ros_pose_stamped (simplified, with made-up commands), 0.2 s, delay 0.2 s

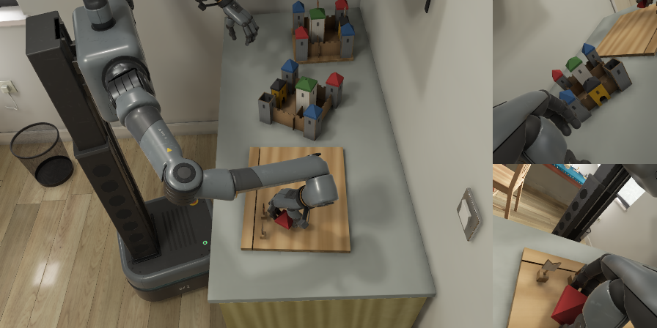R 393 -498 68, 0 0 -100, -61 80 0, 44, tips 17 16 123, 26 77 125, 6 76 125, -13 42 57. L 488 231 192, 1 0 -100, -67 74 0, 45, tips 17 -16 123, 26 -78 124, 6 -78 124, -15 -78 121. Base. Camera 155 -1202 1232, 13 63 -77, 95 -29 -8
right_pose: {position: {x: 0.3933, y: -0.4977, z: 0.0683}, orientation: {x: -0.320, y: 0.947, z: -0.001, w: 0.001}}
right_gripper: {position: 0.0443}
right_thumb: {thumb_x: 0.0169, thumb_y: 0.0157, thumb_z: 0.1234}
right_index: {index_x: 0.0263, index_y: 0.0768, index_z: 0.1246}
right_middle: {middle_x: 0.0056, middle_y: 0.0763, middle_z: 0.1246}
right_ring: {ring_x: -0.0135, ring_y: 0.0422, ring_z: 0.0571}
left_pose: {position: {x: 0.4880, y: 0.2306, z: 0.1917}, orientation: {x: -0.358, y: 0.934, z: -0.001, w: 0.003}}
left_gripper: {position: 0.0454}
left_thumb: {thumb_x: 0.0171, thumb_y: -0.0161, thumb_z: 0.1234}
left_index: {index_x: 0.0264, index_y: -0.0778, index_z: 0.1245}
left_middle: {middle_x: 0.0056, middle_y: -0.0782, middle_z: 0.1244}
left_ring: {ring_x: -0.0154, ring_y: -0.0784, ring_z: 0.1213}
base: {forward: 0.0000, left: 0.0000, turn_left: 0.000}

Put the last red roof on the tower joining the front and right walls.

right_pose: {position: {x: 0.4099, y: -0.4226, z: 0.0885}, orientation: {x: -0.325, y: 0.946, z: -0.001, w: 0.001}}
right_gripper: {position: 0.0296}
right_thumb: {thumb_x: 0.0178, thumb_y: 0.0283, thumb_z: 0.1216}
right_index: {index_x: 0.0263, index_y: 0.0713, index_z: 0.1240}
right_middle: {middle_x: 0.0056, middle_y: 0.0685, middle_z: 0.1227}
right_ring: {ring_x: -0.0132, ring_y: 0.0414, ring_z: 0.0575}
left_pose: {position: {x: 0.4879, y: 0.2307, z: 0.1917}, orientation: {x: -0.358, y: 0.934, z: -0.002, w: 0.003}}
left_gripper: {position: 0.0456}
left_thumb: {thumb_x: 0.0171, thumb_y: -0.0158, thumb_z: 0.1234}
left_index: {index_x: 0.0262, index_y: -0.0780, index_z: 0.1245}
left_ring: {ring_x: -0.0156, ring_y: -0.0791, ring_z: 0.1213}
